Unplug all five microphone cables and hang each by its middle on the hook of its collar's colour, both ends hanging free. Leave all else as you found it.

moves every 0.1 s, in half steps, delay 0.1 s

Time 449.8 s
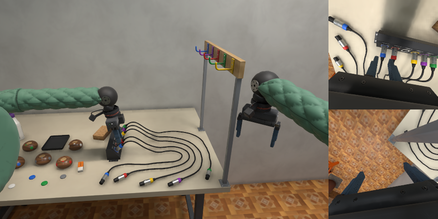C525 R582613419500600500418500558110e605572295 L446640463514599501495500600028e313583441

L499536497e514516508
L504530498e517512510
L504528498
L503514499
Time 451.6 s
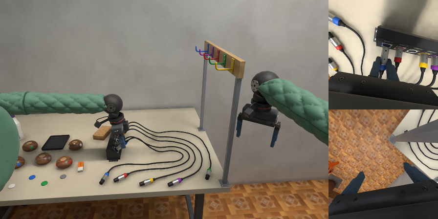C525 R582613419500600500418500558110e605572295 L451646463513599500494500600017e319583444

L481490426496488530500e545474517
L462498411495486536500
L443504416494488534500
L429514428496490527500
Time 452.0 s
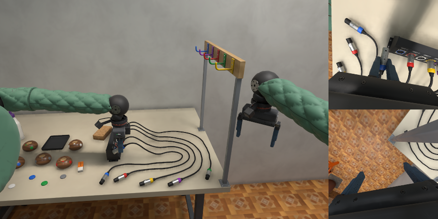C525 R582613419500600500418500558110e605572295 L448644448492600499486500599017e326578446

L425522442496492519500e474506489
R498496499 L428528453496494514500e470514487
L442532468497496512500e477516491
R501500498 L452538479498496511500
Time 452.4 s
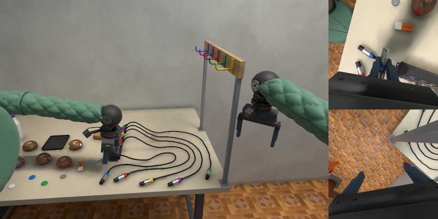C525 R582613419500600500418500558110e605572295 L432649436477597495480500598017e320580444

L464536486
L473530491500498504511
L485516494
hold
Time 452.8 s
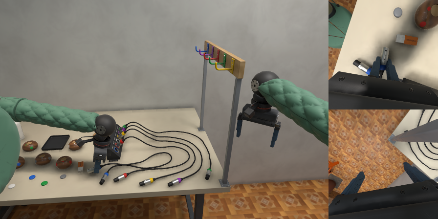C525 R582613419500600500418500558110e605573295 L424657433472596494477500597024e315584441

hold
hold
hold
hold
